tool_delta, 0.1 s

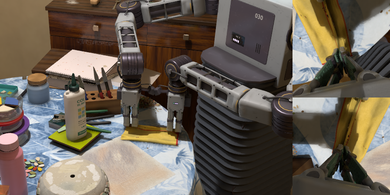R -27 864 1334, 0 100 1, -15 1 -99, 3. L 128 864 1310, -1 100 0, 14 0 99, 2. Camera 1659, 2 50 87, 100 -3 0

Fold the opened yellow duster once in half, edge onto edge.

R500500500500500500503 L500500500500500500502
